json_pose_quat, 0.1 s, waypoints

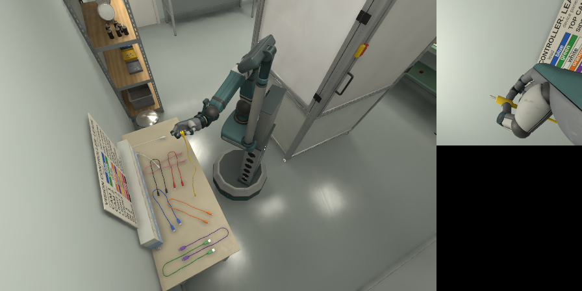R 82 591 662, -50 75 43, 79 60 -12, 2, tips 19 34 106, 19 56 108, 7 45 62. Base. Camera -254 903 1283, 27 -47 -84, -86 -51 1
{"arm": {"position": [0.082, 0.591, 0.662], "rotation": [0.770, -0.284, -0.454, -0.348], "gripper": 0.002, "thumb": [0.019, 0.034, 0.106], "index": [0.019, 0.056, 0.108], "middle": [0.007, 0.045, 0.062]}, "base": [0.000, 0.000, 0.000]}

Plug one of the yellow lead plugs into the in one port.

{"arm": {"position": [0.057, 0.611, 0.644], "rotation": [0.771, -0.287, -0.458, -0.336], "gripper": 0.000, "thumb": [0.019, 0.040, 0.104], "index": [0.019, 0.050, 0.105], "middle": [0.007, 0.045, 0.063]}, "base": [-0.001, 0.000, 0.000]}
